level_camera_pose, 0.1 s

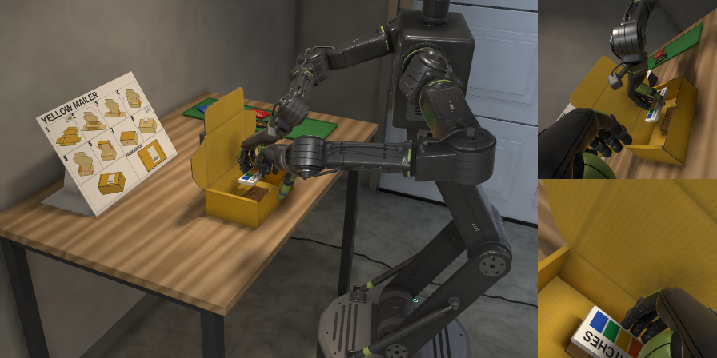R -29 766 1442, 1 100 1, -91 1 42, 40, tips 15 19 124, 21 74 126, 4 74 125, -13 74 122, -28 71 109. L 27 648 1169, -24 93 28, 23 34 -91, 60, tips 15 -9 125, 21 -84 125, 4 -84 125, -13 -85 122, -27 -87 109. Base. Camera 1655, 1 48 88, 100 -1 0
R493692610501600501409501542040t500500500i500500500m500500500r500500500l500500500 L507662542476593528523534409060t500500500i500500500m500500500r500500500l500500500 B500500500

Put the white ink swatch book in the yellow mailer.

R492700609500600500409500542025t500517497i500491499m500494499r500497499 Li500499501
